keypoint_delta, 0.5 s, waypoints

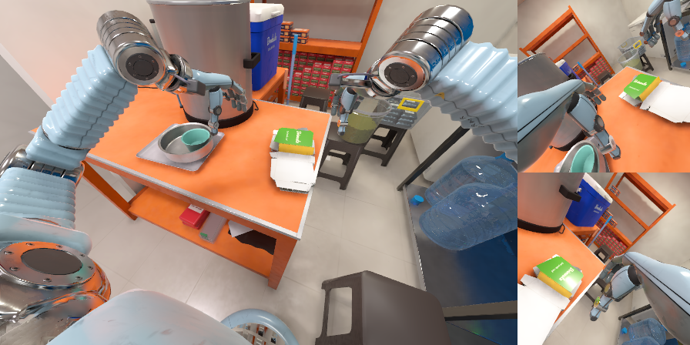R 218 245 423, -1 100 -1, 17 1 98, 76, tips 16 39 129, 25 132 127, 6 132 127, -11 132 122, -27 135 106. L -81 245 430, 6 100 -2, -47 1 -88, 108, tips 16 -23 126, 25 -155 127, 7 -155 127, -11 -156 122, -28 -156 103. Camera 439, 0 74 68, 100 0 0

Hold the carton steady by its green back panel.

R444559574519502528473498480t500517499i500491500m500492500r500491500l500492500 L565557538508504504532493490
